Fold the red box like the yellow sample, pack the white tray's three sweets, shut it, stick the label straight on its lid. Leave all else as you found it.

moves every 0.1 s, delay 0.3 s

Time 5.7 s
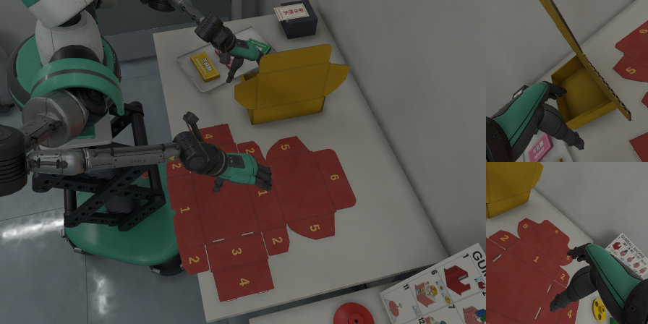C557 R500720373500600500596500527096t515488623i521606624m504606625r487607622l472604602e403642338 L505738477499600500403499474096t515512623i521394624m504394625r487393622l472396602e438712542

hold
Lt507496501i500497499m500499500
Lt537473501i501491496m500491499r500496499
Lt557443487i503475486m500478495r498487495l497496497
Lt548419466i505470479m500462483r496472485l494491493
Lt508415454i504473478m500466480r496470480l490484486
Lt485441465i503485485m500479484l491484485
Lt481470481i501495495r499491492l495493493
Lt489491495i501497497m501500499l498498497
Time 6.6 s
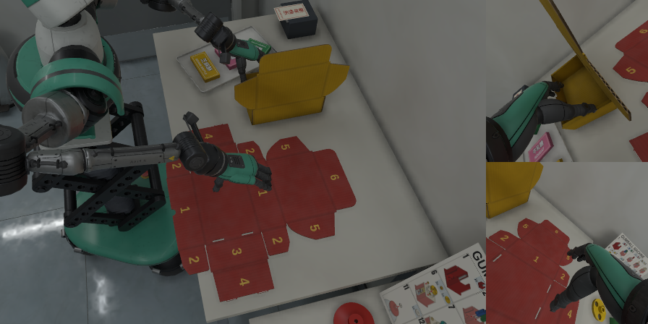C557 R500720373500600500596500527096t515488623i521606624m504606625r487607622l472604602e403642338 L505738477499600500403499474072t574457611i524372612m504369619r485378615l469393601e438712542

Lt494502505i501506506m501530519r500512510l499502501
Lt492511513i502518514m501585515r503557522l502526513
Lt485518516i502526518m501604473r506597495l511566505
Lt479518512i502520512m501573444r506585451l516576470
Lt482510505i501512506r503542440l511547450
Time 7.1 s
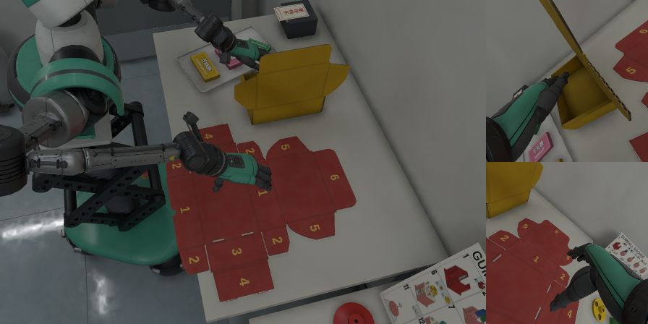C557 R500720373500600500596500527096t515488623i521606624m504606625r487607622l472604602e403642338 L505738477499600500403499474025t558399577i527361602m505357611r483360603l462383592e438712542

Lt490506502i500506502r501507464l507513464
Lt497503501m500500493
Lt500503501m500499495r500500496l501499495
Rt507504501i500503499m500501500 Lm500499496l501500498
Rt537527501i501509496m500509499r500504499 Lt500501500l500500498
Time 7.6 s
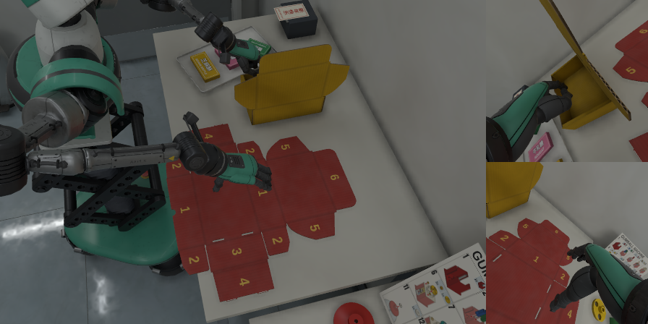C557 R500720373500600500596500527096t515488623i521606624m504606625r487607622l472604602e403642338 L505738477499600500403499474000t533419594i529389621m506461570r490463562l478463559e438712542

Rt557557487i503525486m500522495r499513495l497504497 Ll500499499
Rt549581466i505530479m500538483r497528485l494509493 Ll500499499
Rt508585454i504527478m500534480r496530480l490516486
Rt484559465i503515485m501521484l491516485
Ri501505495m501508492r498509492l495507493
